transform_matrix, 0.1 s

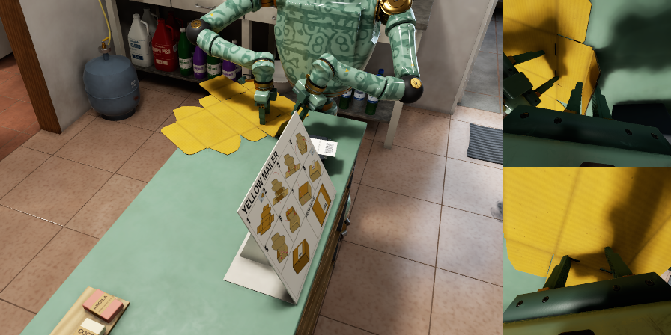R 373 -116 15, -1 6 -100, -99 -14 0, 64. L 408 17 75, 4 -36 -93, 46 84 -31, 19. Base. Camera 1687 354 950, -71 -28 -65, -38 93 1
right matrix: 0.144 -0.989 -0.006 0.373 -0.988 -0.145 0.056 -0.116 -0.057 -0.002 -0.998 0.015; gripper: 0.064
left matrix: -0.889 0.455 0.045 0.408 0.410 0.836 -0.364 0.017 -0.203 -0.305 -0.930 0.075; gripper: 0.019
base: 0.000 0.000 0.000

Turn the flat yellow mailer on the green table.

right matrix: 0.144 -0.990 -0.007 0.373 -0.987 -0.144 0.067 -0.115 -0.067 -0.003 -0.998 0.007
left matrix: -0.890 0.455 0.044 0.409 0.409 0.837 -0.364 0.018 -0.202 -0.305 -0.930 0.074; gripper: 0.000
